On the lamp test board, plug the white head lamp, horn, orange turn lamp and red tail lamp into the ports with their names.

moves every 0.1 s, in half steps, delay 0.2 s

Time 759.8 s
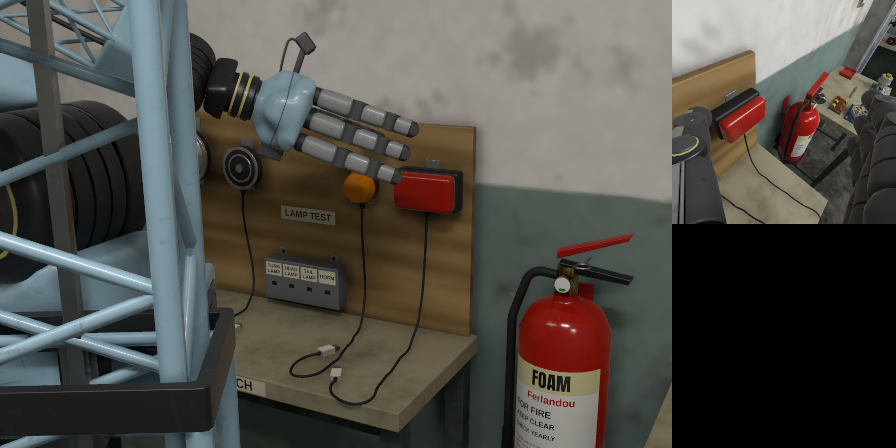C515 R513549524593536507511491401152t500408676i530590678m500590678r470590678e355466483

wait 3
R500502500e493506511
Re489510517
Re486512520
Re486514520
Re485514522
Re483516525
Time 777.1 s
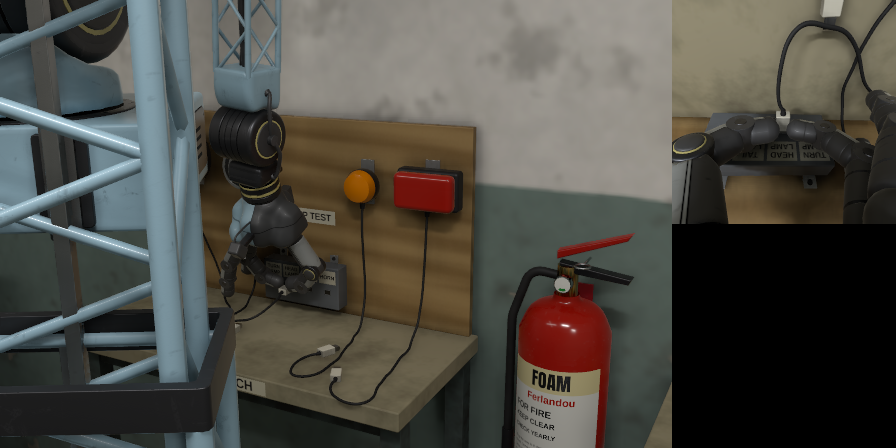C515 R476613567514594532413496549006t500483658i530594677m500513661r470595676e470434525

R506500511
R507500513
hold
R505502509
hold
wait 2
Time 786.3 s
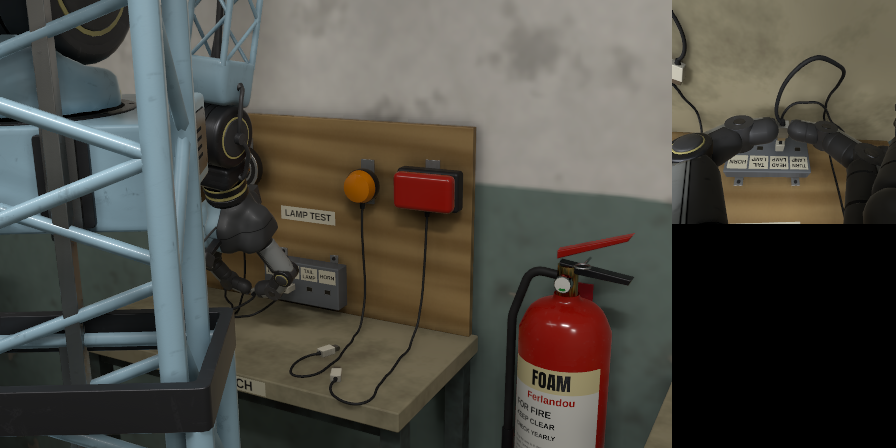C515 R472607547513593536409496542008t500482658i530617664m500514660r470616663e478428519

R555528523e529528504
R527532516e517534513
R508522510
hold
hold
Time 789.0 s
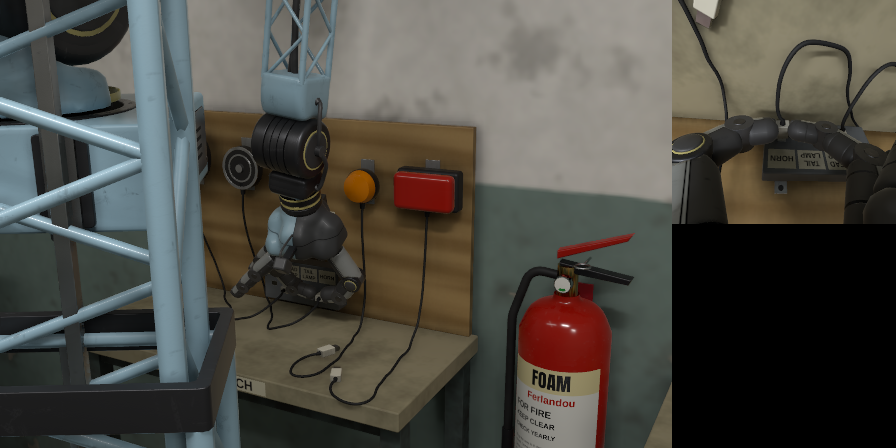C515 R490614556510593536408495540008t500482657i530625657m500514660r470624657e492435517

R504500511
R506500511
R506500511
hold
hold
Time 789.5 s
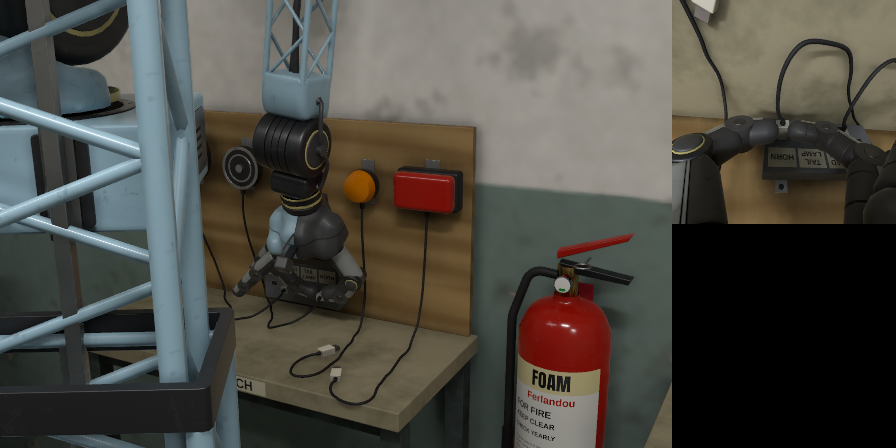C515 R491613557510593536408495540008t500482657i530625657m500514660r470624657e492435517

hold
R502500506t500501499m500498499
R501500502t500500501m500499500
R500500500t500499500m500501500
hold
Rt500498500m500501500
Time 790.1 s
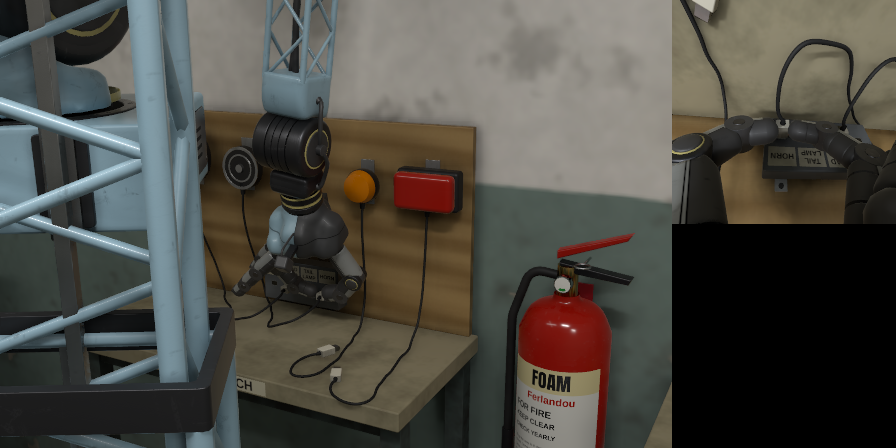C515 R491613556511593536408495540009t500482657i530625657m500514660r470624657e491435517

R500500500m500502500
R495500491504506492500t500497500m500502500
R489500483505510485500t500498500
R490500484504508488500t500499500m500502500
hold
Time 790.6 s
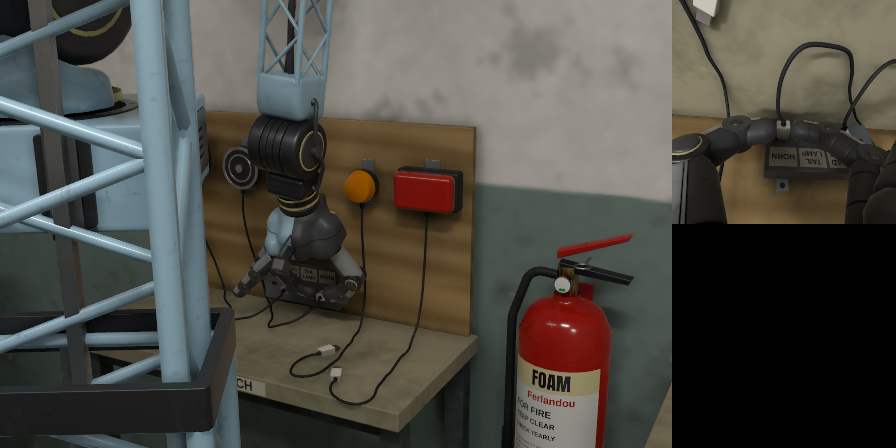C515 R490613555516591538410499543014t500479657i530625657m500517660r470624657e486435520

hold
Rt500500501r500501500
hold
hold
R499500498t500504500m500497500
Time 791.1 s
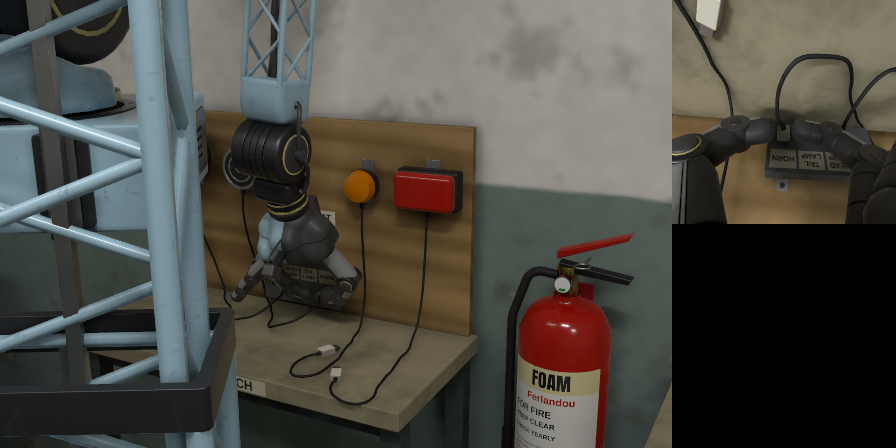C515 R489613554519591538410500544016t500479658i530625657m500518660r470626656e484436521

R497500497t500505500m500495500
Rt500505500
Rt500504500m500495500
Rt500504500m500495500
R501500504t500504500m500495500
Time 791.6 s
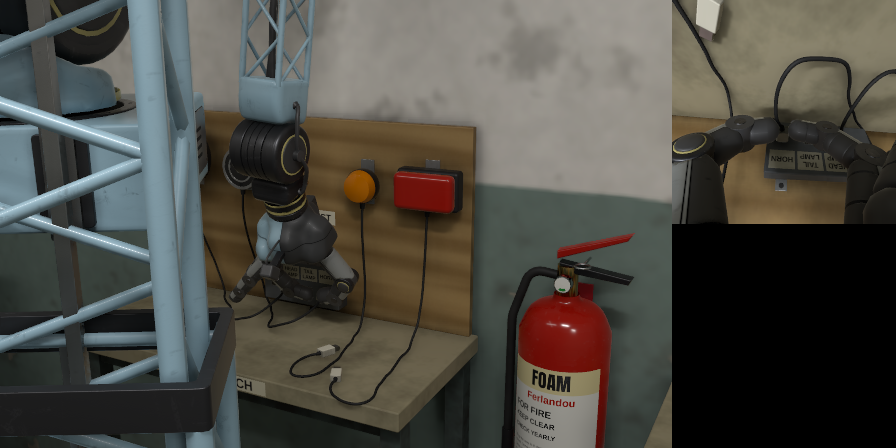C515 R489613554519591538410500544006t500484658i530625657m500513660r470625657e484436521

R502502512t500504500m500495500
R502504518t500504500m500495500
R506504521t500504500m500500499
R511504526t500505499m500500499
R515502531
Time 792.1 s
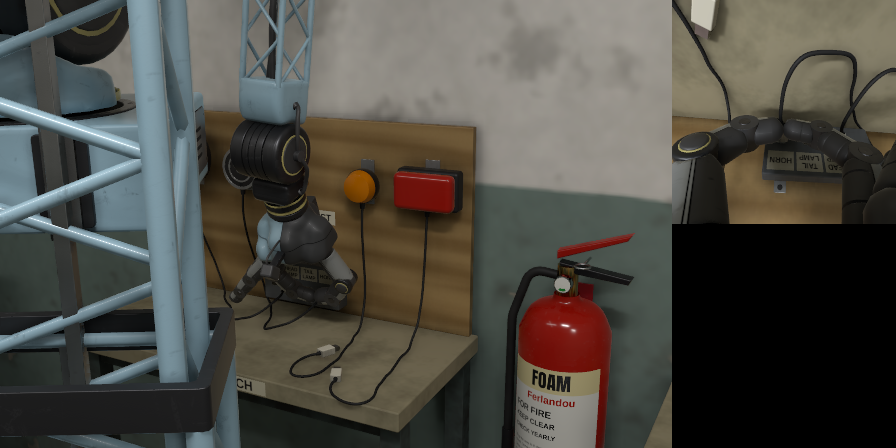C515 R489614555519591537410500544000t500487658i530625657m500509661r470625657e483436521

R515502535t500504500
Rm500499500
R510502528t500501500i500499501m500494497r500499501
Rt500506497i500495504m500485491r500496503
Rt500511494i500493506m500477485r500492506
R509498524t500512493i500494505m500476484r500492507
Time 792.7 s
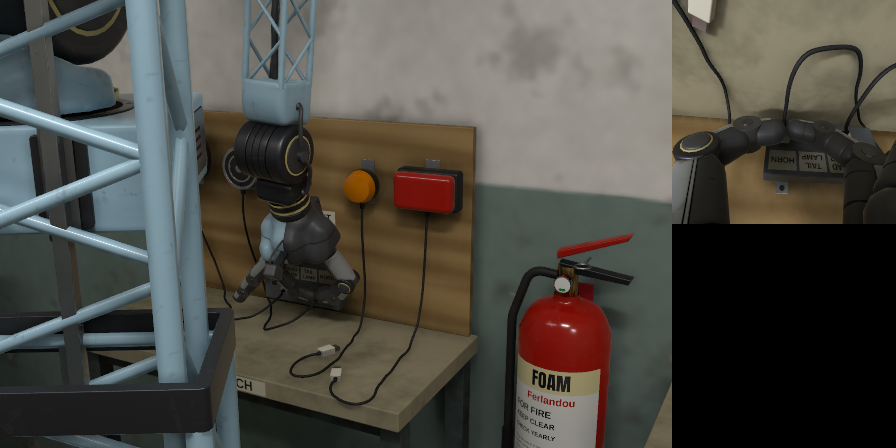C515 R490614556519591537411500545000t500489656i530624657m500512661r470624657e483437522

R501486508t500507496i500498501m500483489r500497502e505488490
R493472487t500496500i500504497m500497496r500503497e504474482
R490458461501506502500t500489503i500507494m500508499r500505496e498460475
R491454439501514502500t500488502m500513502r500506495e498454471
R496472436499524504500
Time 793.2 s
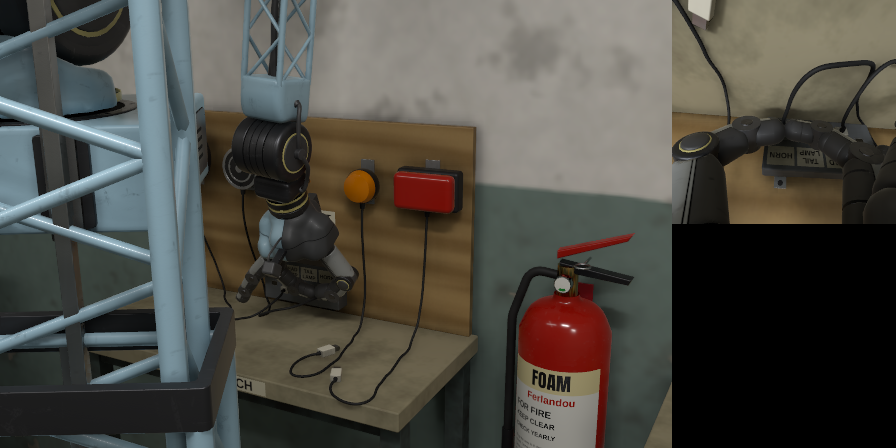C515 R489611554519590538411500545000t500488656i530621660m500508658r470615665e484432519

R501492438500530506500t500496500i500503497r500505496
R502500440500532506500
R502502440499532504500i500504496r500505496
R501506442499530504500r500503497
R500512447499526504500e527516497
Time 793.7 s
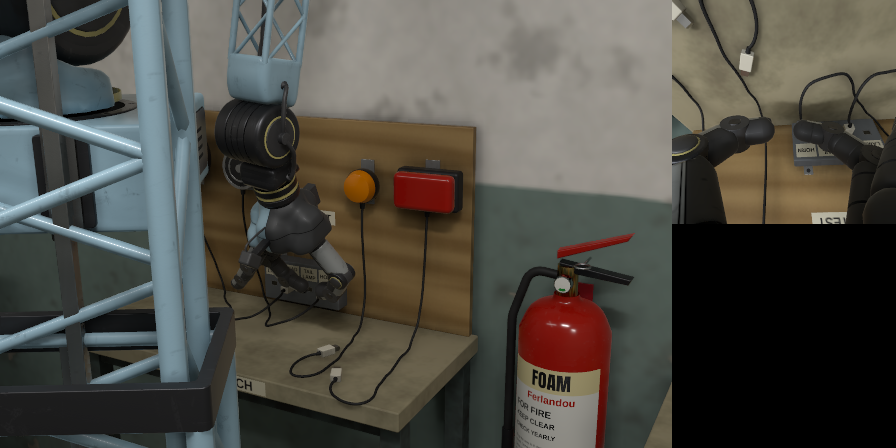C515 R489606537524591533424496565019t500478657i530622660m500520660r470622659e487428514

R501516455499518504500i500503497r500502498
R502516463499512503500r500504496
R500508481i500503497r500504496
hold
Rr500504496
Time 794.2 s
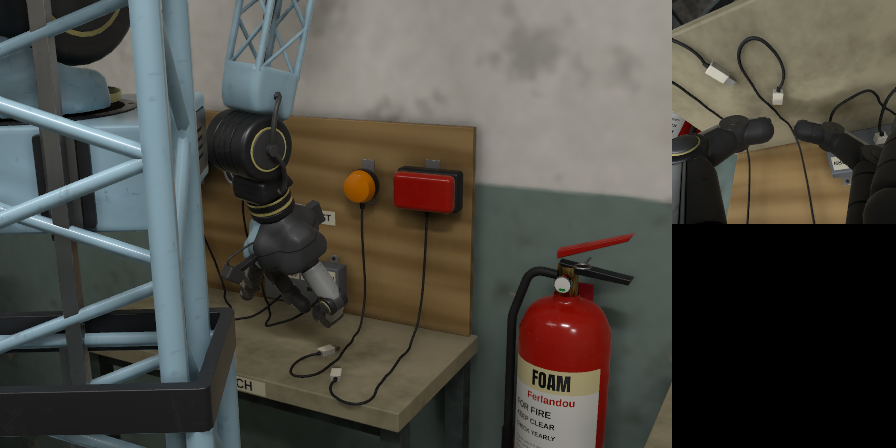C515 R489609525526592529438493578019t500478657i530621660m500520660r470622659e493432514

Ri500503497
R500504500
R505522502
R508542506500502500500i500503497
R509552507e526556518
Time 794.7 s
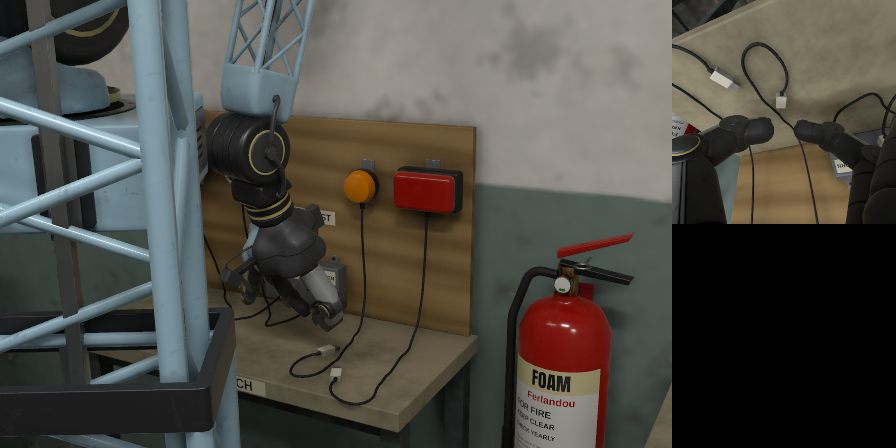C515 R489611525526592529438494578019t500478657i530620661m500520660r470622660e493434515

R506550506i500503497e527554516
R506540504501500502500i500503497e519542512
R504528505i500506494e512528509
hold
hold
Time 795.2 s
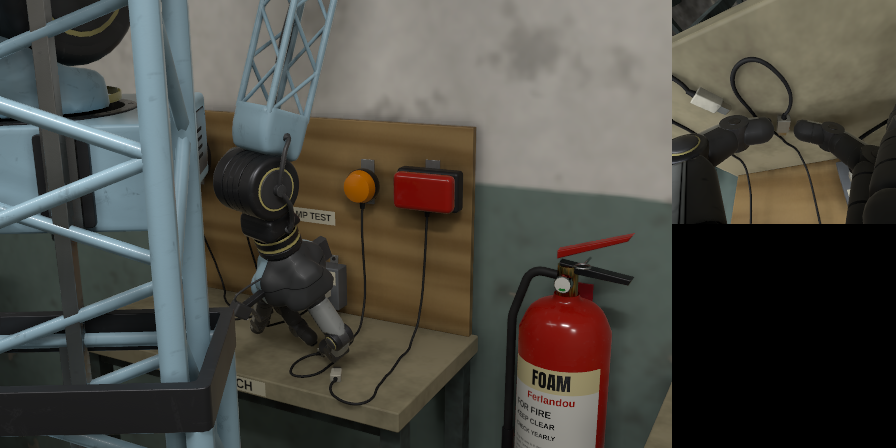C515 R491623527526592528439493579019t500478657i530618663m500520660r470622660e498447519

R499500498i500507494
hold
Rt500501500i500505495m500498500r500503497
Rt500505500i500502498m500495500
R499500498
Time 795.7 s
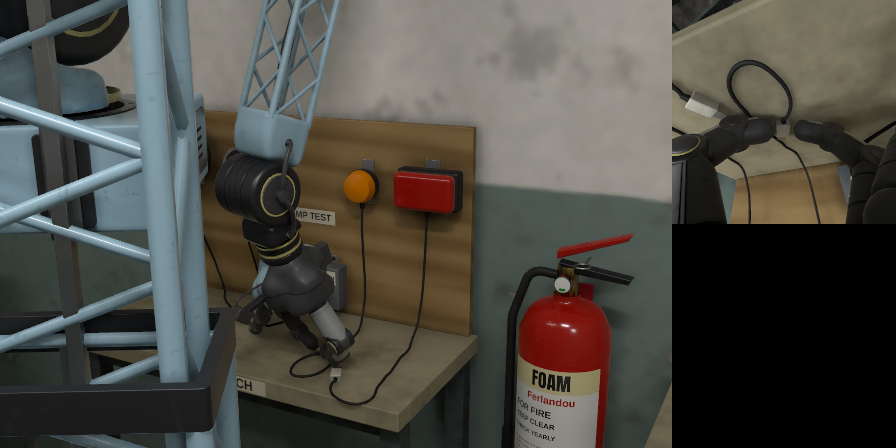C515 R491623527526592528438493579019t500478657i530624658m500520660r470622660e498447519

Rm500495500
Rt500503500m500495500
Rt500503500m500498500
Rt500501499i500499501m500495497r500503497
Ri500496503r500501499
R500500500t500502498i500495504m500494497r500501499
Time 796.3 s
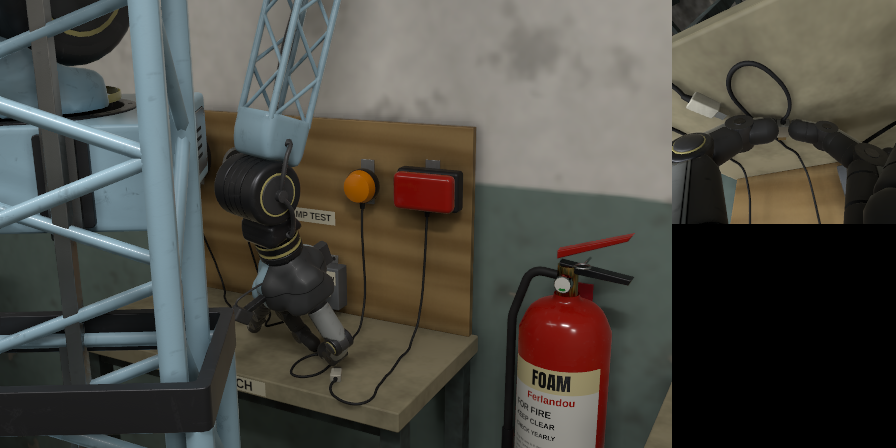C515 R491623526526592528438493579009t500483658i530625657m500515661r470621660e498447519

R500496500i500495504r500501499
R500492500t500503499i500496503r500501499
R499482498
R497472497t500504498i500497502m500495498r500501499
R497454497i500497502m500494498
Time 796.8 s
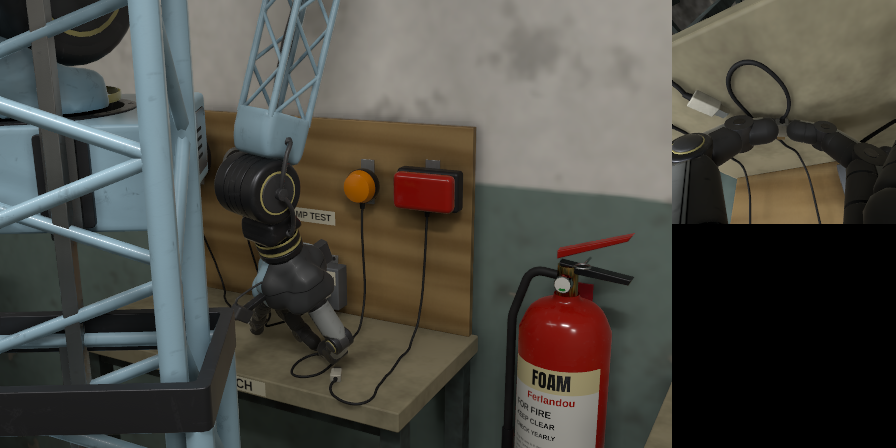C515 R491622526526592528438493579007t500482658i530618662m500513660r470618663e498445519

R493442498500498500500t500505497i500497503m500493497r500501499e477438476
R479442518497492499500e458434483
R465452544496486499500t500506497i500497502m500492496
R451472566496482499500t500507497i500497502m500491495r500502498
R447490578496482499500
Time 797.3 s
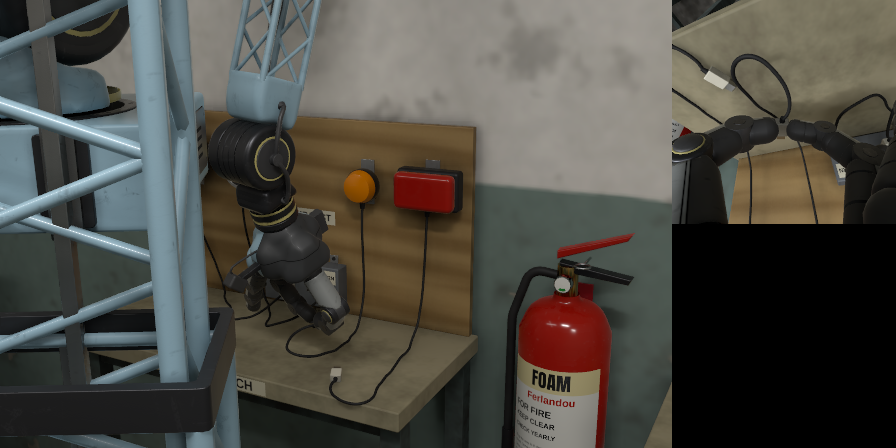C515 R488609528525592529435494576007t500482658i530615665m500513660r470615665e488430515

R447500583496480499500t500508496i500497502m500489494r500502498
R445500583496480499500e418494527
R444498582496480499500t500509495i500497502m500487493r500503497e420496525
R446500581496482499500i500497502r500504497e419502523
R458512572496486499500t500510494i500497502m500486492r500504497e435514525
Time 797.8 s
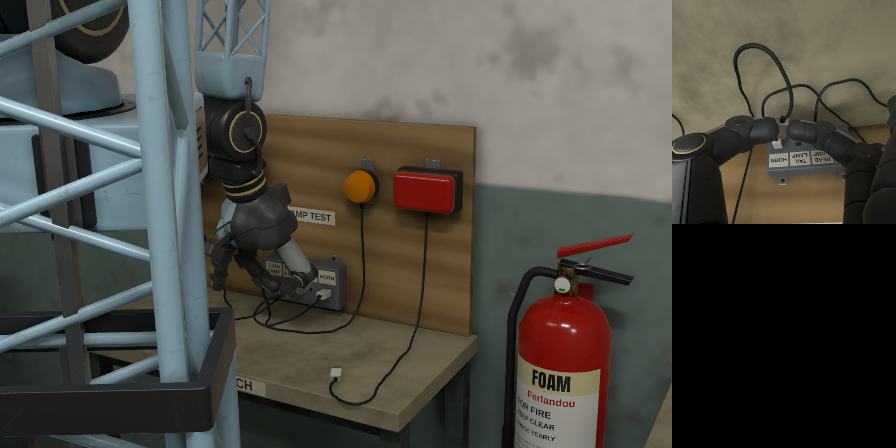C515 R473607549520594529423497563007t500483658i530610668m500513660r470611668e466427522

R471524561497490499500e453526528
R488530543500494500500t500511494i500497502m500484491r500503498e481532524
R498530524
R503516509t500511493i500497502m500483490r500502499
hold
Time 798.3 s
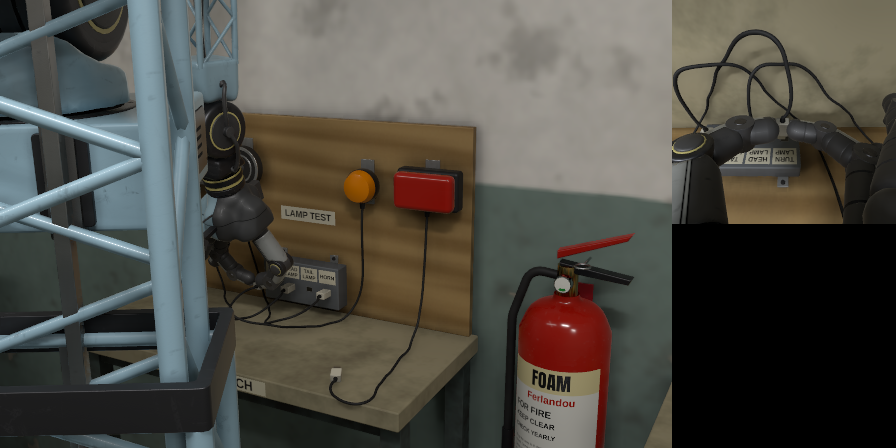C515 R465612565518594528417499555007t500483658i530607670m500513660r470612668e455433528

Rt500512492i500497501m500481489r500499501
hold
R503500501t500513492i500497501m500480488r500498501
R504500505499500503500
R505498509t500514491i500497502m500479487
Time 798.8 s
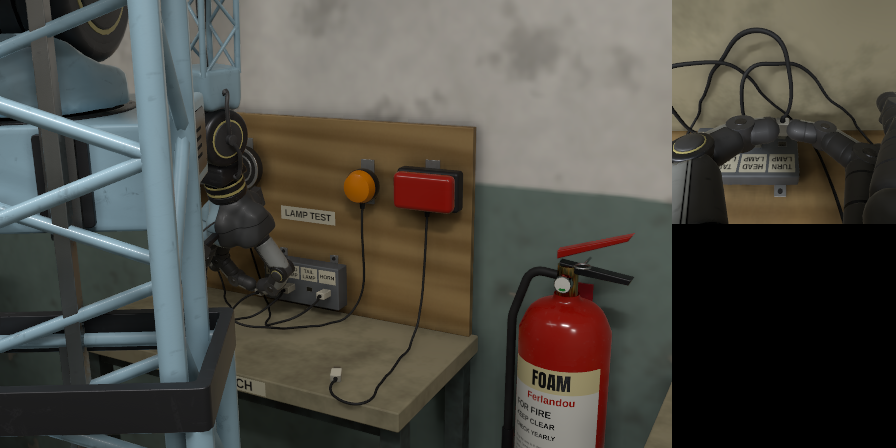C515 R465613566518594528417499555007t500483658i530602672m500513661r470612668e456434529

R507496513499498503500i500497502m500478486r500502499
R506498511
R506500511t500515490i500497501m500477485r500503498
R505500509
R503500508t500516489i500497501r500501499
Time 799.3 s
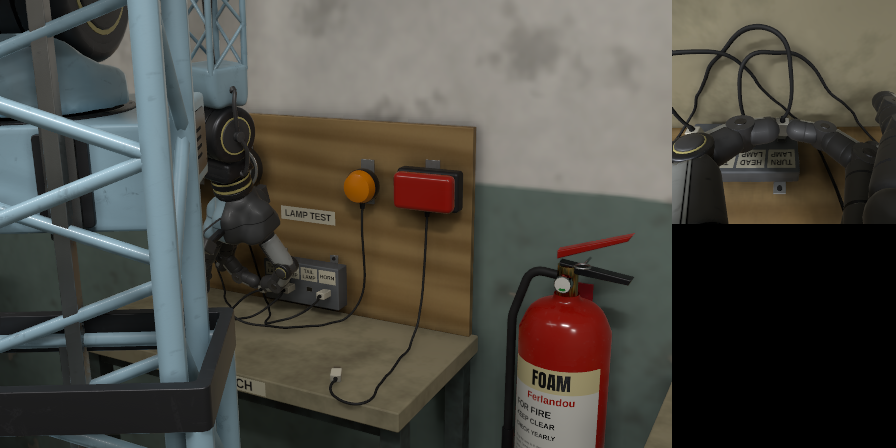C515 R467613569516595528416498555006t500483658i530599674m500513661r470608671e457434529

R505500509t500517489i500498501m500475484r500501499
hold
R505500509
hold
R505500509
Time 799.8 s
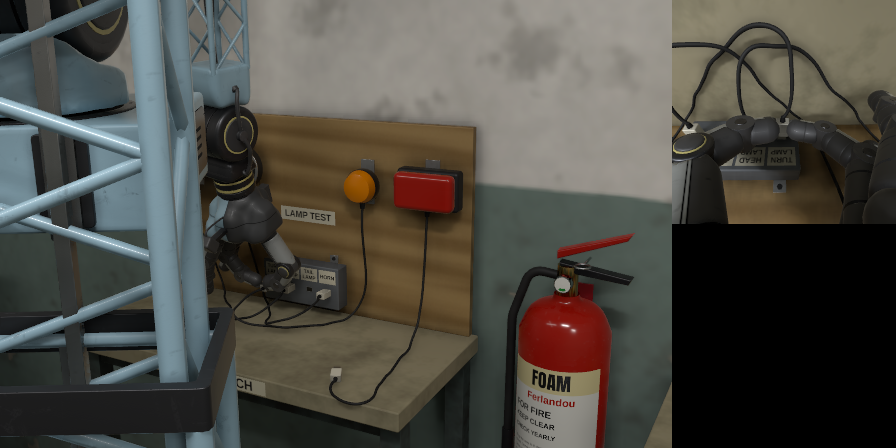C515 R467613569516595527416498555006t500483659i530595676m500513661r470604673e456434529

R506500511
R507500513
hold
hold
R503500503500500500500
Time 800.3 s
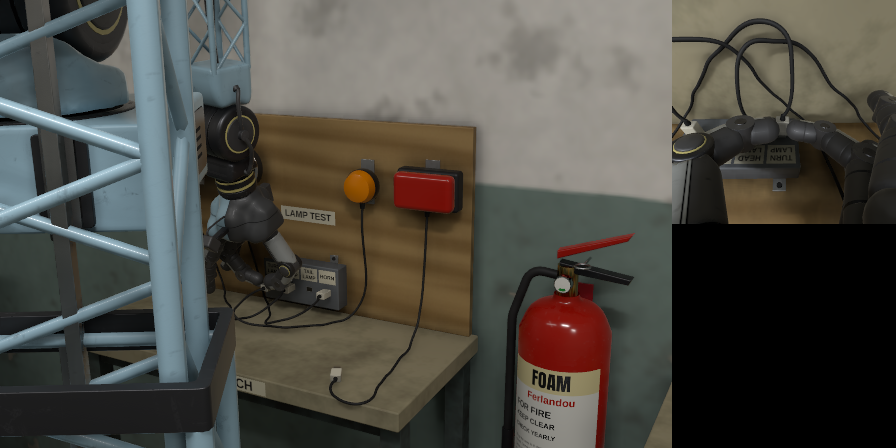C515 R468613571516595527416498555006t500483659i530595676m500513661r470604673e456434529

hold
Rt500513492m500481489r500503498
R503500501t500505498m500493497r500501499
Rt500499500m500500501r500501500
Rm500501500
Rt500498500
R500500500m500502500r500501500
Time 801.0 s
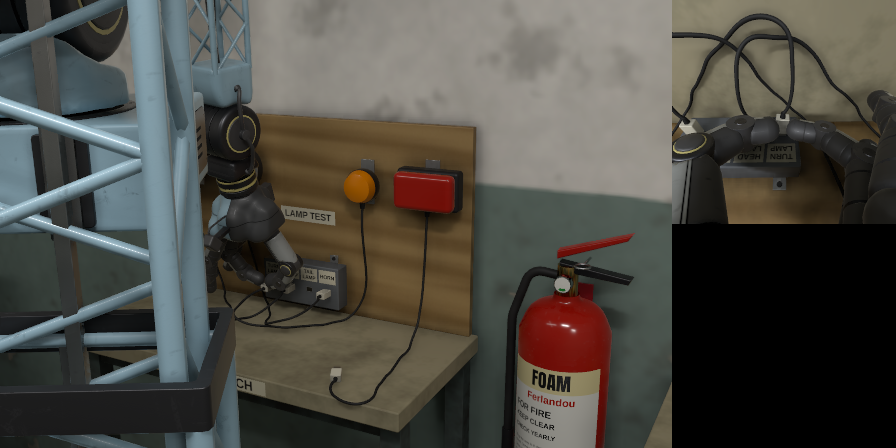C515 R468613571516595527416498555007t500483659i530595676m500513661r470603674e456434529

R499500498t500496500i500504498m500504500r500502499
R496502489505496496500t500494500i500512494m500506499r500508495
R493504481511494490500t500494500i500520489m500504499r500513491
R491506480513492489500i500520488r500509493
R491506486512494492500t500500499i500515489r500512490
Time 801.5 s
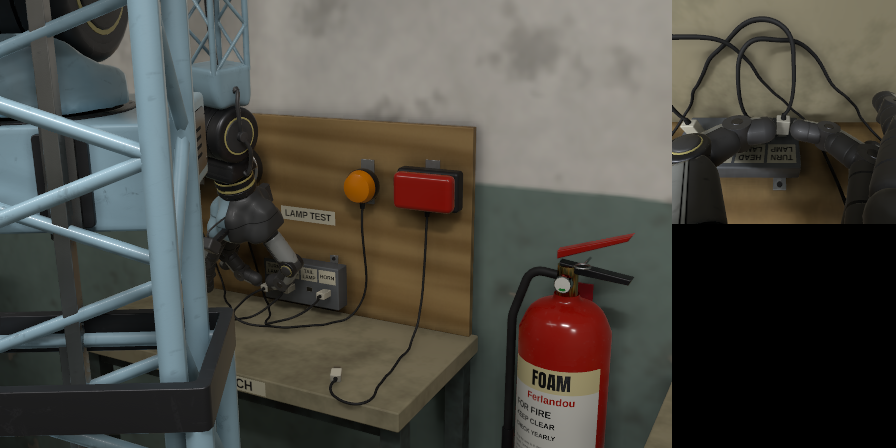C515 R468613569518593531415499553017t500478658i530607670m500518660r470610669e457435529

R495504493507496495500t500502500i500509492r500510492
R499502496i500506495
Rt500502500i500504496r500509493
hold
Rt500502500m500498500r500503497
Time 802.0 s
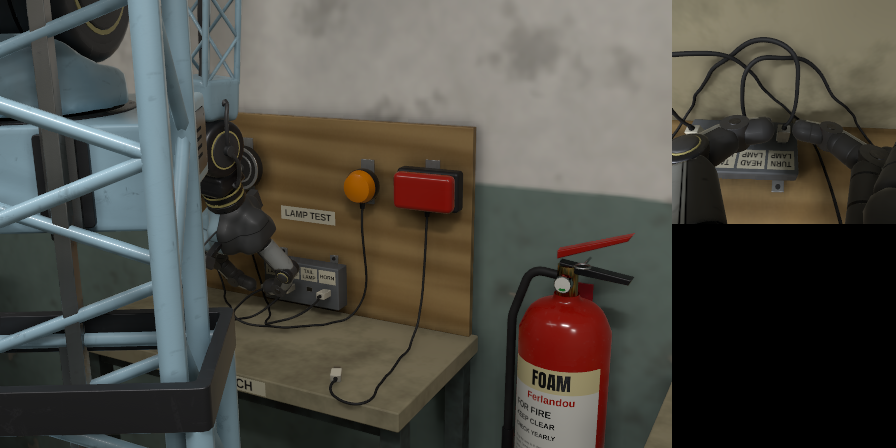C515 R466614567521591537413500550017t500478658i530625657m500519660r470622660e459437530

Rt500505500i500503497m500495500
R499500498m500495500
Rt500504500m500495500
Rt500504500m500495500
R501500502t500504500m500495500
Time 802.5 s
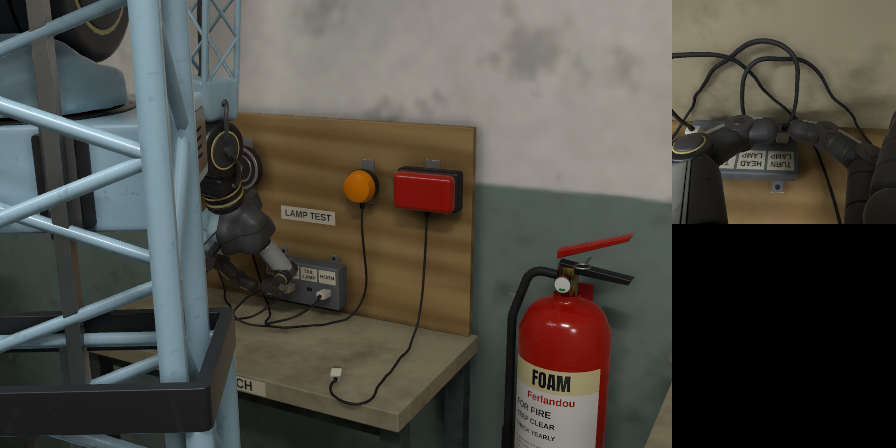C515 R466614567521591537413500550008t500483658i530620661m500514660r470621660e459437530

R501500504t500504500m500494500
R507500508t500504500m500494500
R513500512t500504499m500494499e510502499
R516500515t500500499m500498498e510502499
R516502522t500504497i500503497m500492495r500502498e504504501
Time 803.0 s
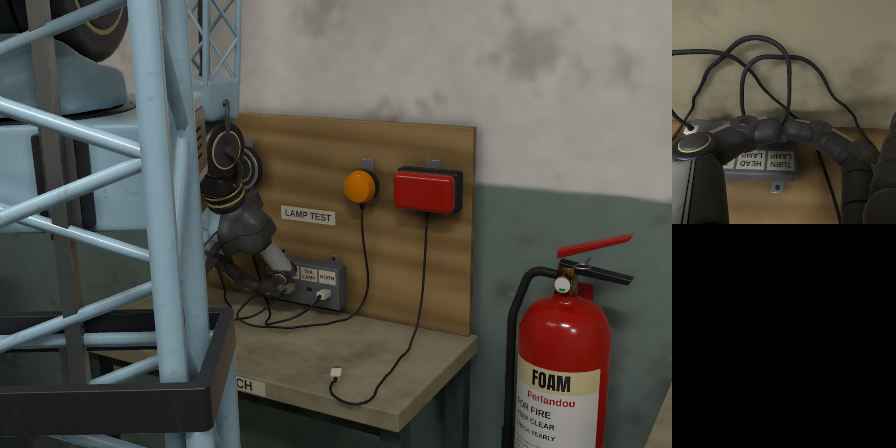C515 R467614568521591536413500550000t500487658i530620661m500508661r470621660e460437530

R516502528t500509495i500499500m500484490r500499501e501502502
R517500530t500514492i500496503m500476484r500495504e503502501
R518500526t500515492i500495504m500475483r500493506e503502501
Ri500496503r500492506e507506502
Ri500497502r500492506
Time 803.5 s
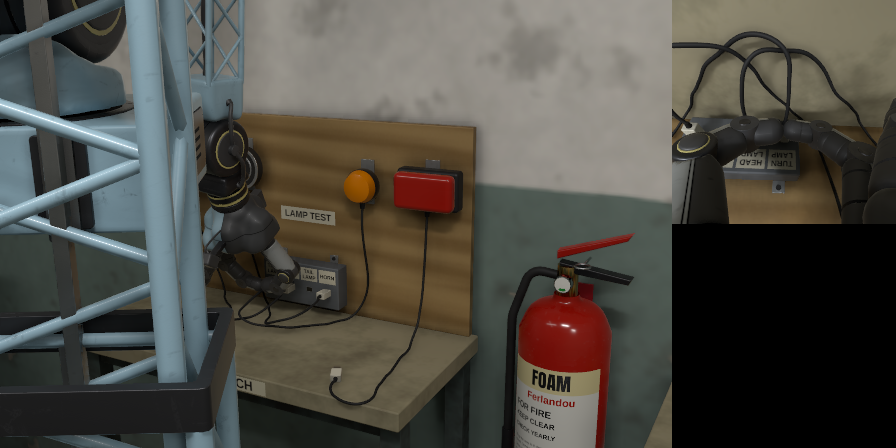C515 R468614569520591536413500550000t500487657i530613667m500509660r470617664e460437530

Ri500498502r500493504
R514500522t500514492i500501500m500475484r500495503
R504486505t500508495i500505496m500483489r500502498
R496470482t500498499i500508494m500498496r500512491
R505460447t500490501i500514488m500511500r500514489
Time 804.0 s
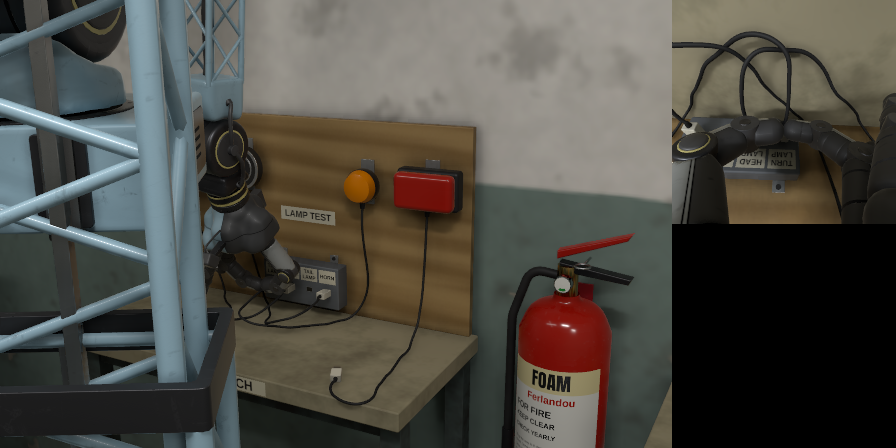C515 R467613569521591537413500550000t500489656i530610669m500507660r470608670e460436529

R517456422t500488503i500515488m500514502r500513489e538456463
R533474409498494501500i500512490m500511502e569472462
R543492406499488503500i500508493r500504497
R547500407499480504500i500503497
R545500405499476504500
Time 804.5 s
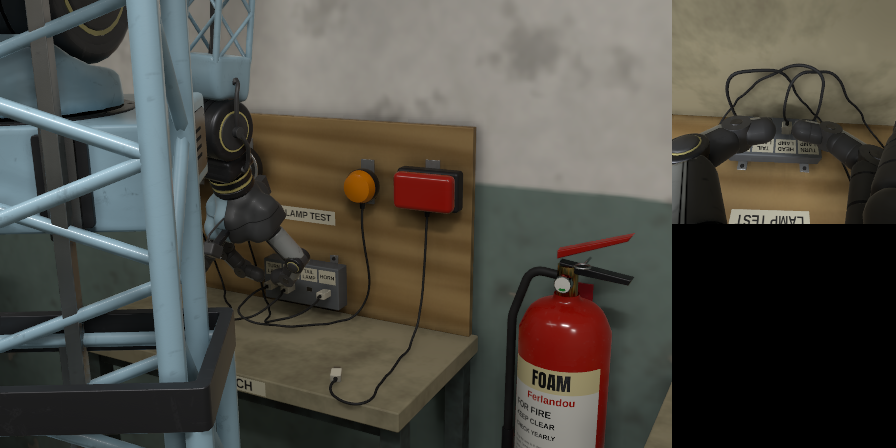C515 R474605549519591537411500546018t500478658i530623658m500519660r470624657e473428520

R547500407499472504500e616504444
R547500407500472506500i500503497e619506434
R547500407498472507500e614504425
R545502407498472505500e605504420
R545506412499474504500
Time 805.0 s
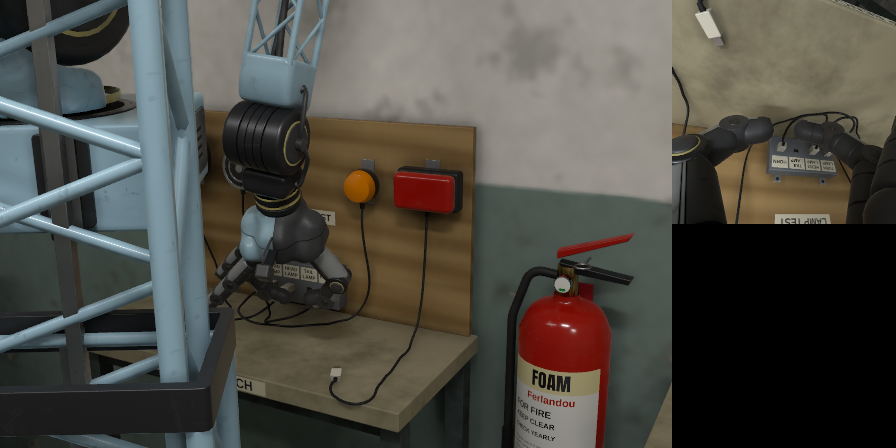C515 R486605524506592540403496523019t500477658i530622660m500520660r470624657e502429505

R544510416499476504500
R537516431499484504500i500504496
R524520449499492503500
R513516470
R505506490i500503497
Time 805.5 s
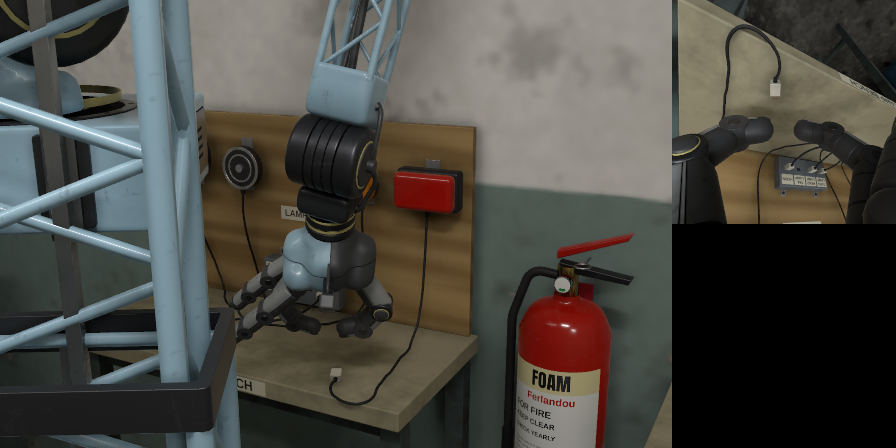C515 R496609504496592539400493505020t500477658i530622660m500520660r470624657e522433488

R502500499500500500500
hold
R500500500
R499516504i500503497
R501538508e515542518
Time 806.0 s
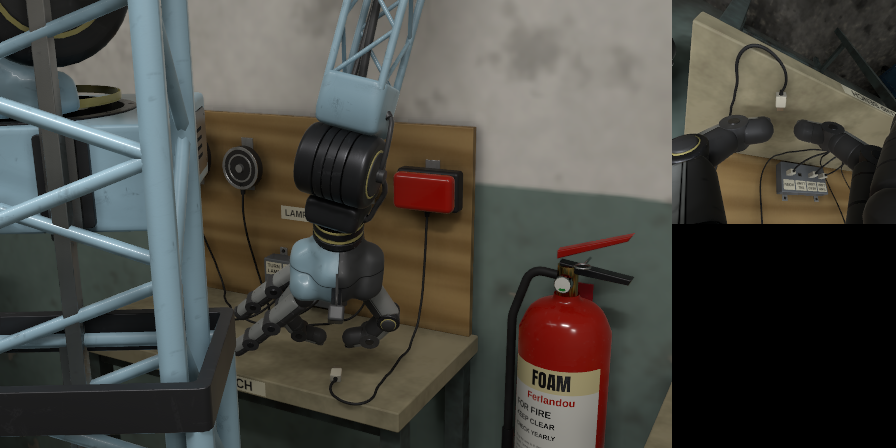C515 R496609503495592539400493505020t500477658i530621660m500520660r470624657e524434487

R504550511
R501552510i500503497
R501544508
R499532504i500503497
R501518502i500503497
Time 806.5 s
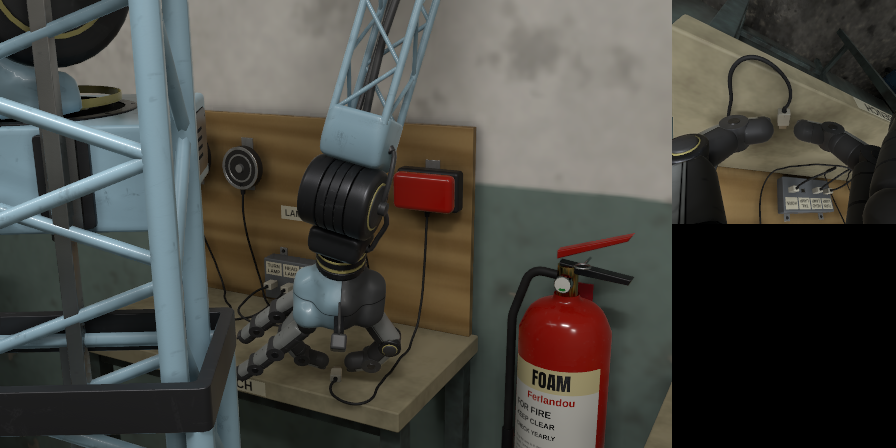C515 R497621505495592539400493505020t500477658i530619662m500520660r470624657e527446493

R498506501i500503497
Ri500503497
hold
Rt500501500i500508493m500499500
Rt500504500m500496500
